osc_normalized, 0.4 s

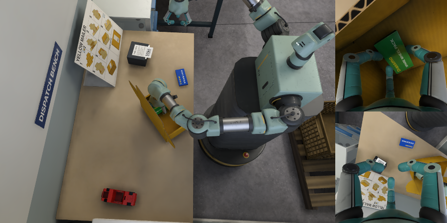R 509 -265 366, 0 -2 -100, 6 100 -2, 35, tips 0 -25 132, 22 12 132, -22 13 133. L 593 44 22, 0 0 -100, -59 80 0, 48, tips 0 44 147, 21 -17 135, -20 -17 135. Base. Camera 539 544 1278, 0 -35 -94, -100 -4 1

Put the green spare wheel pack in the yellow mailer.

[-0.050, 0.084, -0.252, 0.000, 0.001, 0.428, -0.19, 0.000, -0.175, 0.091, 0.147, 0.088, 0.084, -0.147, 0.084, 0.084, -0.003, -0.001, 0.306, 0.000, 0.000, 0.000, -0.10, 0.000, 0.120, 0.010, 0.146, -0.093, 0.075, -0.149, -0.099, 0.084, 0.000, 0.000, 0.000]
